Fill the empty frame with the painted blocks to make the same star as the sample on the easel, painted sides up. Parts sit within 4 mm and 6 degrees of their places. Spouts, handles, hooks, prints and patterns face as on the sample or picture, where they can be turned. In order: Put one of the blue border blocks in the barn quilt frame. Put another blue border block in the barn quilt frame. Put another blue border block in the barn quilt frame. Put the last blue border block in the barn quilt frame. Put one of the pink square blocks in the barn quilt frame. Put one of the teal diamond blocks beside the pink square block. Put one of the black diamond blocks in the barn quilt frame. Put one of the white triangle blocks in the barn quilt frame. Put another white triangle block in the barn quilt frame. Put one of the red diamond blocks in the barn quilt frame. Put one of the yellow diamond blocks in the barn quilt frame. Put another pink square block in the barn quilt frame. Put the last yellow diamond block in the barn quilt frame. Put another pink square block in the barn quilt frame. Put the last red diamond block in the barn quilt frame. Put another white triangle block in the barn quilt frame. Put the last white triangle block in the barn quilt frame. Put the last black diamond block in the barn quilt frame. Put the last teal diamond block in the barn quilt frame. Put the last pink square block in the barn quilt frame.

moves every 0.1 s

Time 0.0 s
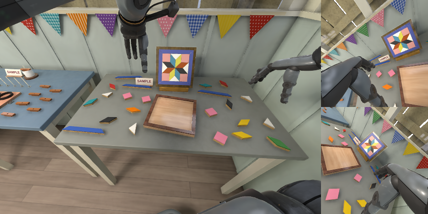C544 R600564336500600499470501595096t517487622i529606624m506607625r482607621e626575250 L488545354500600500530501404096t517513622i529394623m506393625r482393621e423513278

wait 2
Lr501511502
Lr504542495
Lr505563468
Lr504553450
Lr501525456
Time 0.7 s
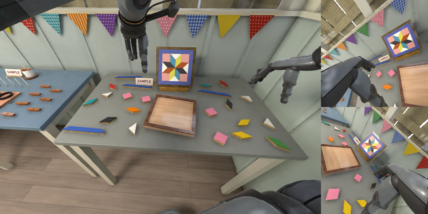C544 R600564336500600499470501595096t517487622i529606624m506607625r482607621e626575250 L488546354500600500530500404096t517513622i529394623m506393625r487448605e423513278

Lr500505477
Lr500501493
Lr500500495
Lr500499496
Rr501490501
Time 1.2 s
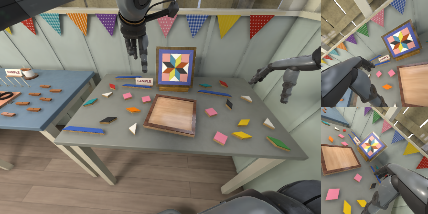C544 R599564336500600499470501595096t517487622i529606624m506607625r482607621e626575250 L488546354500600500530500404096t517513622i529394623m506393625r487460568e423513278

Rr504458495
Rr505437468
Rr504447448
Rr501475453
hold
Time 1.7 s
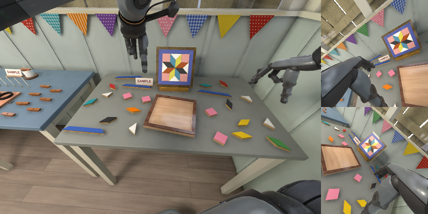C544 R600564336500600499470501595096t517487622i529606624m506607625r487540575e626575250 L488546354500600500530500404096t517513622i529394623m506393625r487460567e423513278

hold
Rr500500497
R500498500 L500498500
R500492500e500492500 L500492500e500492500
R500484500e500484499 L500484500e500483500
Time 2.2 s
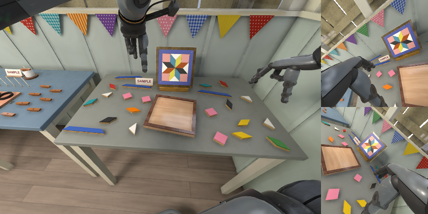C544 R600563336500600499470501595096t517487622i529606624m506607625r487540567e626575250 L488545354499600500529500404096t517513622i529394623m506393625r487460567e423513278

R500477499e500478500 L500477499e500478500
R499473499e501476502 L499473499e501477500
R499474500e501477502 L499474500e501478500
R500478500e500479501 L500478500e500479500
R500480500e500480500 L500480500e500479500
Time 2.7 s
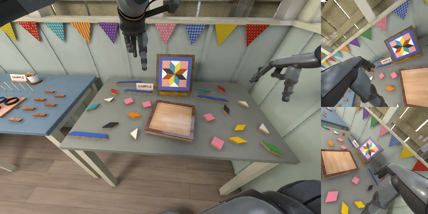C544 R599562336500600499470501595096t517487622i529606624m506607625r487540567e626574251 L488544353499600500530500404096t517513622i529394623m506393625r487460567e423512278

R500480500e500480500 L500480500e500479500
R500479500e500479500 L500480500e500480500
R500480500e500480499 L500480500e500480500
R500483500e500481498 L500483500e499481500
R500489500e499486496 L500489500e498485501
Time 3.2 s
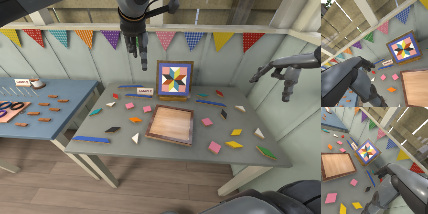C544 R600562336500600499470501595096t517487622i529606624m506607625r487540567e626574250 L488544354500600500529500404096t517513622i529394623m506393625r487460567e423512278

Le498493500
hold
hold
hold
hold
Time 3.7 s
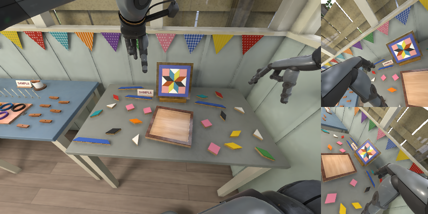C544 R600564336500600499470501595096t517487622i529606624m506607625r487540567e626575250 L488546354500600500530500404096t517513622i529394623m506393625r487460567e423513278

B502500498
B512500493
B527500483
B541499473
R499503507 L499504508 B552498466
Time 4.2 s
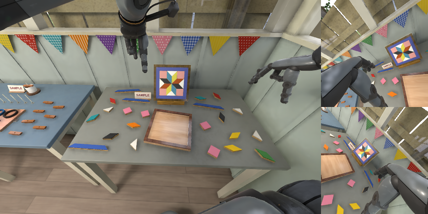C544 R599563336500600500470500595096t517487622i529606624m506607625r487540567e626575252 L488545354500600501530501404096t517513622i529394623m506393625r487460567e423513280

B557498464
R501501502 B556498467
B550499470
B539499476
B525499485
